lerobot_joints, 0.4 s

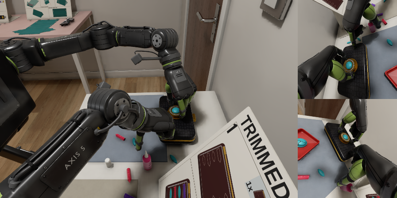R joints 92 21 -83 86 73 -63 28, 561 22 52, 3 1 -100, 77 64 3, 69, tips 15 -12 123, 15 100 125, 6 44 74, -10 40 66, -21 39 59. L joints 92 32 -81 67 102 -65 -26, 615 132 58, 1 0 -100, -53 85 -1, 28, tips 16 -17 124, 15 -77 125, 6 -44 65, -10 -41 57, -22 -41 52. Torso joints 235. Base. Camera 604 -295 475, -13 74 -66, 99 13 -5
{"right_j1.pos": 92.0, "right_j2.pos": 20.9, "right_j3.pos": -83.3, "right_j4.pos": 85.7, "right_j5.pos": 73.4, "right_j6.pos": -62.9, "right_j7.pos": 28.4, "right_grip.pos": 72, "right_thumb_x.pos": 15.2, "right_thumb_y.pos": -12.2, "right_thumb_z.pos": 122.8, "right_index_x.pos": 15.0, "right_index_y.pos": 99.9, "right_index_z.pos": 125.3, "right_middle_x.pos": 6.1, "right_middle_y.pos": 43.7, "right_middle_z.pos": 74.2, "right_ring_x.pos": -9.8, "right_ring_y.pos": 40.4, "right_ring_z.pos": 66.2, "right_little_x.pos": -21.5, "right_little_y.pos": 38.9, "right_little_z.pos": 59.3, "left_j1.pos": 91.5, "left_j2.pos": 32.5, "left_j3.pos": -80.5, "left_j4.pos": 66.6, "left_j5.pos": 102.4, "left_j6.pos": -65.5, "left_j7.pos": -26.1, "left_grip.pos": 29, "left_thumb_x.pos": 16.2, "left_thumb_y.pos": -17.1, "left_thumb_z.pos": 124.1, "left_index_x.pos": 14.8, "left_index_y.pos": -76.5, "left_index_z.pos": 125.1, "left_middle_x.pos": 6.5, "left_middle_y.pos": -43.7, "left_middle_z.pos": 64.6, "left_ring_x.pos": -10.2, "left_ring_y.pos": -41.3, "left_ring_z.pos": 57.0, "left_little_x.pos": -21.6, "left_little_y.pos": -40.9, "left_little_z.pos": 52.2, "t1.pos": 235.1, "forward.pos": 0.0, "left.pos": 0.0, "turn_left.pos": 0.0}

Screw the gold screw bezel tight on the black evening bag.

{"right_j1.pos": 91.7, "right_j2.pos": 20.5, "right_j3.pos": -83.7, "right_j4.pos": 85.1, "right_j5.pos": 74.0, "right_j6.pos": -63.6, "right_j7.pos": 28.0, "right_grip.pos": 56, "right_thumb_x.pos": 15.1, "right_thumb_y.pos": -12.3, "right_thumb_z.pos": 122.8, "right_index_x.pos": 17.0, "right_index_y.pos": 90.9, "right_index_z.pos": 127.3, "right_middle_x.pos": 6.1, "right_middle_y.pos": 43.7, "right_middle_z.pos": 74.1, "right_ring_x.pos": -9.8, "right_ring_y.pos": 40.5, "right_ring_z.pos": 66.4, "right_little_x.pos": -21.2, "right_little_y.pos": 38.8, "right_little_z.pos": 59.1, "left_j1.pos": 92.8, "left_j2.pos": 33.7, "left_j3.pos": -83.3, "left_j4.pos": 69.7, "left_j5.pos": 100.2, "left_j6.pos": -62.4, "left_j7.pos": -18.5, "left_grip.pos": 33, "left_thumb_x.pos": 16.3, "left_thumb_y.pos": -15.1, "left_thumb_z.pos": 124.1, "left_index_x.pos": 14.9, "left_index_y.pos": -78.7, "left_index_z.pos": 125.2, "left_middle_x.pos": 6.5, "left_middle_y.pos": -43.7, "left_middle_z.pos": 65.6, "left_ring_x.pos": -10.2, "left_ring_y.pos": -41.3, "left_ring_z.pos": 58.0, "left_little_x.pos": -21.6, "left_little_y.pos": -40.9, "left_little_z.pos": 53.2, "t1.pos": 236.0, "forward.pos": 0.0, "left.pos": 0.0, "turn_left.pos": 0.0}
